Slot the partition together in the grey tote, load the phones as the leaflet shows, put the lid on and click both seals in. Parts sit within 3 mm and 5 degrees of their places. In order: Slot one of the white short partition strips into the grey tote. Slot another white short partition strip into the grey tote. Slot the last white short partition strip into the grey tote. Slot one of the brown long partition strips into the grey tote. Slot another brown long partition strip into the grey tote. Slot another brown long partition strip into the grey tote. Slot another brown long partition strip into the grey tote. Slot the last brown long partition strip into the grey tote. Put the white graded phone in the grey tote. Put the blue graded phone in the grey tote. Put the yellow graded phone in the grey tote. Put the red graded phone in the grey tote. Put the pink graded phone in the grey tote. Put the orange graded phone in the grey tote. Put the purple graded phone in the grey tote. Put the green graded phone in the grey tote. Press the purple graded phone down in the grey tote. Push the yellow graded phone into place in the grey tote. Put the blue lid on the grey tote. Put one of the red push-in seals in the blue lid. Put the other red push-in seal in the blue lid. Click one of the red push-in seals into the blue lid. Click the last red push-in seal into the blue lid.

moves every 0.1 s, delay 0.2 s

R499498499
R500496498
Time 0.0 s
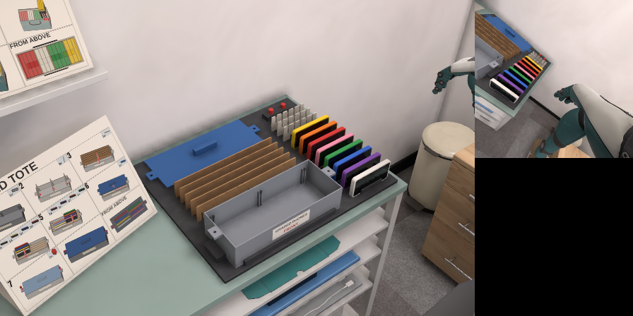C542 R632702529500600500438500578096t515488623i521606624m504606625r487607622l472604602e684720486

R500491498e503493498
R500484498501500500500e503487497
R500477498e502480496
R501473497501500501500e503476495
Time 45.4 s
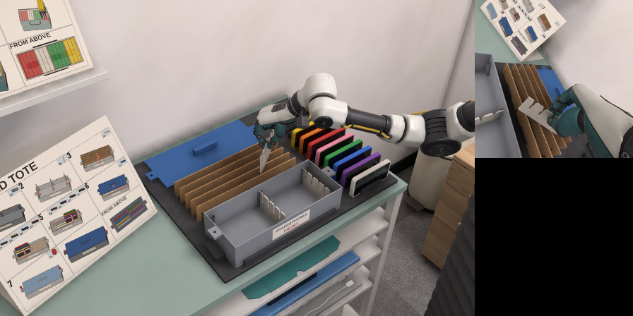C542 R514738527491600503404490525000t515542623i522553625m507552625r490542556l478542551e620715511

R473498445499481500500
R474497445500481500500
R474498444500481500500
R474497445500481501500
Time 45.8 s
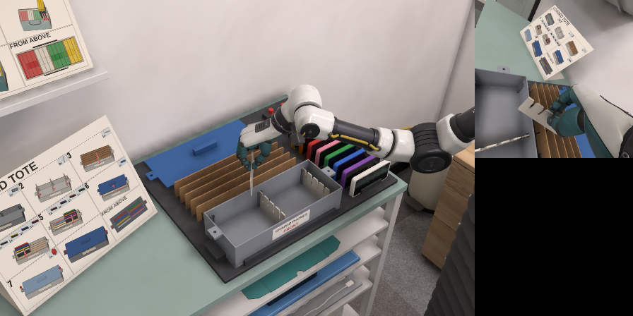C542 R503738506490600500400490500000t515542623i522553625m507552625r490543556l478542551e609715497

R474497445500481501500
R474497446500481500500
R478501454500484500500
R485508468499489500500
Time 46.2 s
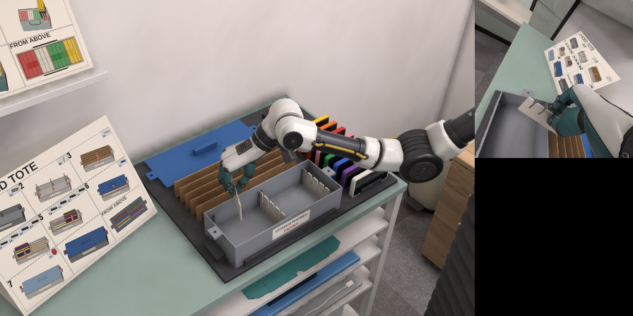C542 R493738485490600498404490474000t515542623i522553625m507552625r490543556l478542551e599709484

R493511483t504537477m498480487
R499506493500498501500
hold
hold
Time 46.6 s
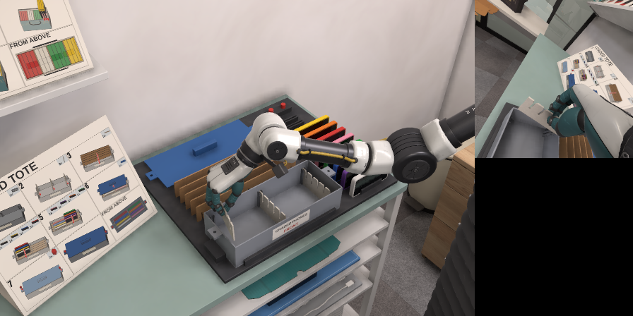C542 R487741474491600496408490462000t515542623i522553625m506552625r490543556l478542551e592703477

hold
R502499499499499501500
R503499499499498502500
R504499499499498502500
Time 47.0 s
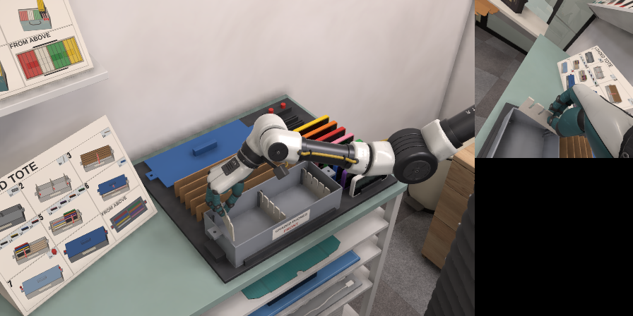C542 R487741473490599496408490461000t515542623i522553625m506552625r490543556l478542551e592703477

R504500498499498502500
R503503498499498502500
R503505499500498502500
R502506499500496501500
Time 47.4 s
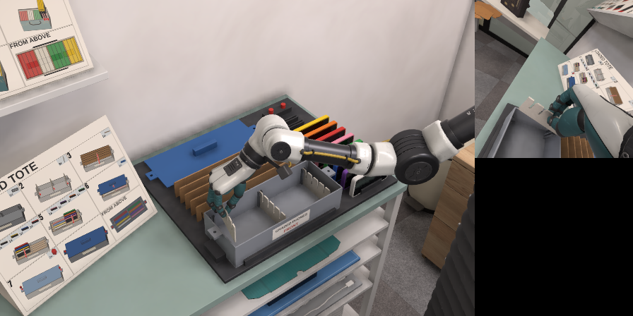C542 R488742473488599494410487459000t515542623i522553625m506552625r490543556l478542551e593704478

R502506499500493501500
R501505500500490500500
R501504500500488500500
R501502500500488500500t503537478
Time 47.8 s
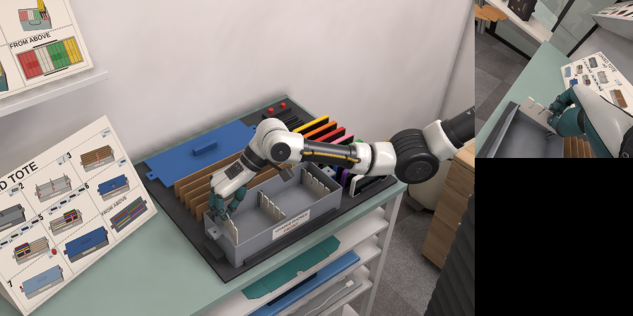C542 R488745473487599493413485453000t515542623i522553625m506552625r490543556l478542551e594705479

R501501499500490500500
hold
hold
R502499499
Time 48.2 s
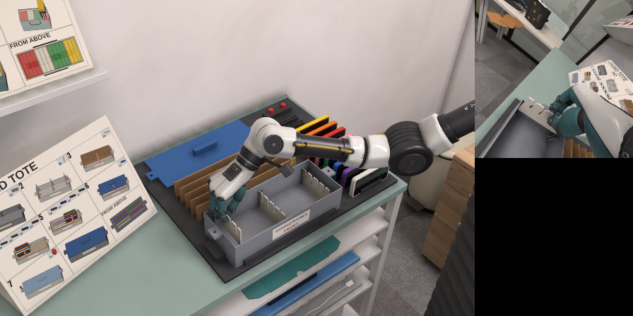C542 R488746473488599492421485441000t515542623i522553625m506552625r490543556l478542551e591702482

hold
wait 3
R501499500
hold
hold
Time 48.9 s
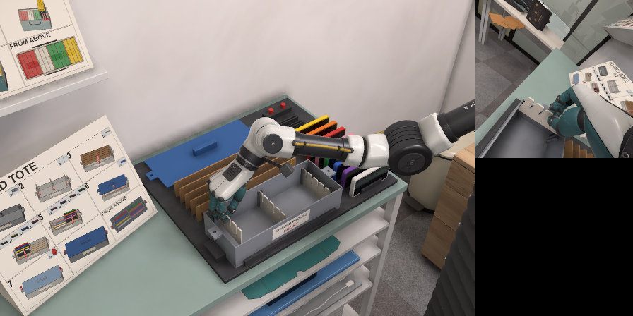C542 R488746473488599492421486441000t515542623i522553625m506552625r490543556l478542551e590701482

R502498499
hold
hold
R501502498
R502506498500500501500
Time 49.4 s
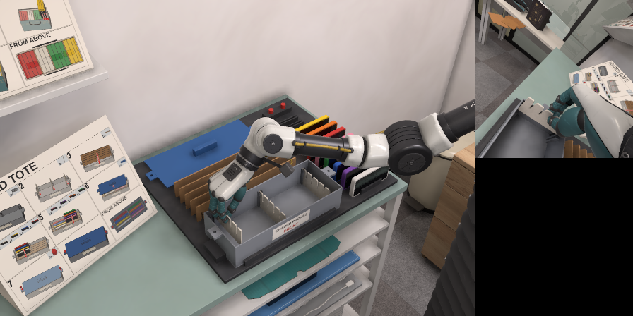C542 R489747473488599492421486441000t515542623i522553625m506552625r490543556l478542551e591701482

R502511498
R502512499
R501513499
R501513499
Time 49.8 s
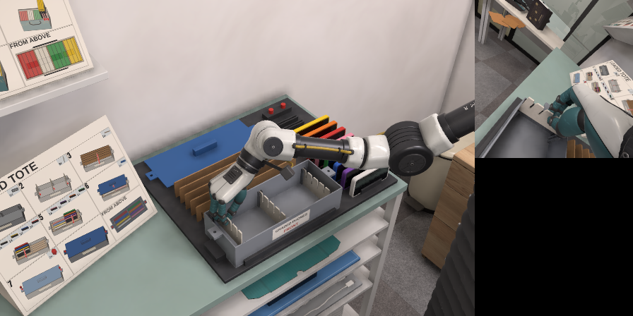C542 R489749473488599492421485441000t515542623i522553625m506552625r490543556l478542551e591702482

R501509499
hold
hold
Rt501529485i498485493m499485491
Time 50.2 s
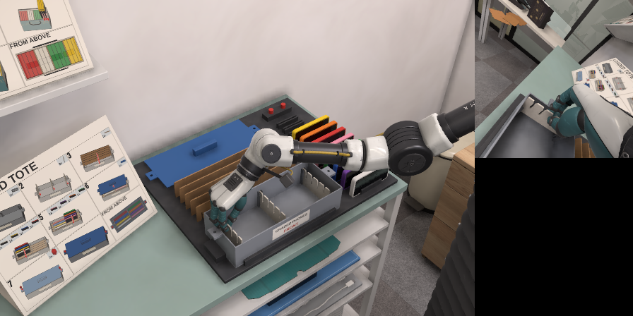C542 R489755473488599491421485441000t515542623i522553625m506552625r490543556l478542551e591701482

Rt500510496i500495498m500494497
Rt500499500i500501500m500501500
Rt500497500i500503500m500503500
Rt500497500i499504500m500504500
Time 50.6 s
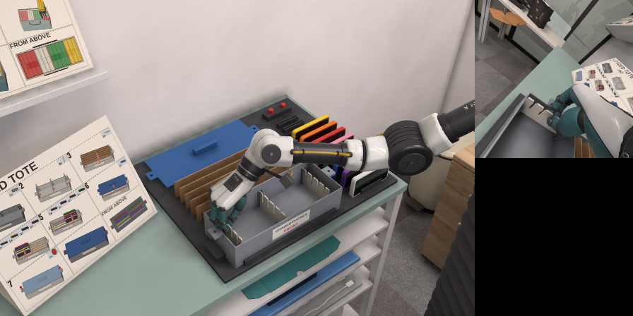C542 R489755473487599491421485441000t515540623i523553625m506552625r490543556l478542551e591701482

hold
Ri499501500
Rm499504501
Rm499505502
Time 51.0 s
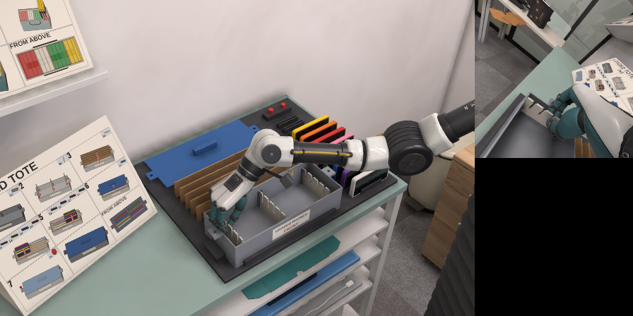C542 R489755473487599491421485441004t515537624i521557625m505554624r490543556l478542551e591701482

hold
Rm499506502
Rm500506502
R501497499
R501486499m500506503
R501473502500501500500m500506503
R505468514500506500500i501500500r500499501l500499501
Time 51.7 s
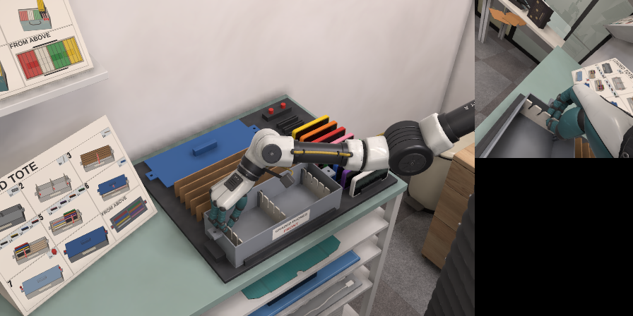C542 R489754473487599491421485441005t515537624i521557625m505557624r490543556l478542551e591701482

R511472530500512499500t500499500i501501500m501499499r500497503
R516483542500517499500i502502501m501498499r500498506l501498505
R517490547500519499500t500498501l501499504
R517496550500521499500r500500503
